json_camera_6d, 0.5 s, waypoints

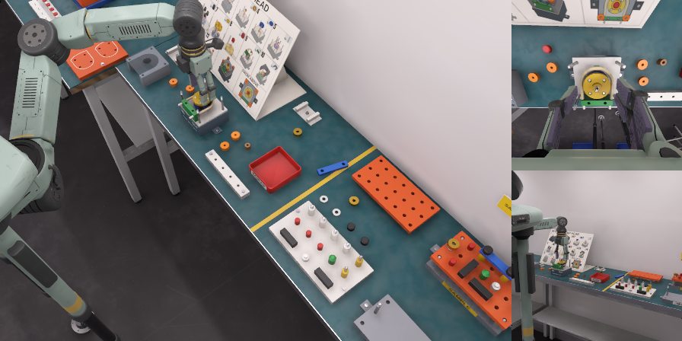R -154 -227 1385, 2 56 83, 59 66 -46, 64. Base. Camera 1144, -3 -56 -83
{"arm": {"position": [-0.154, -0.227, 1.385], "rotation": [0.810, -0.498, 0.311, 0.586, 0.664, -0.464], "gripper": 0.064}, "base": [0.000, 0.000, 0.000]}

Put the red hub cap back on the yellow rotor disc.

{"arm": {"position": [-0.155, -0.234, 1.374], "rotation": [0.809, -0.498, 0.312, 0.587, 0.664, -0.463], "gripper": 0.064}, "base": [0.000, 0.000, 0.000]}
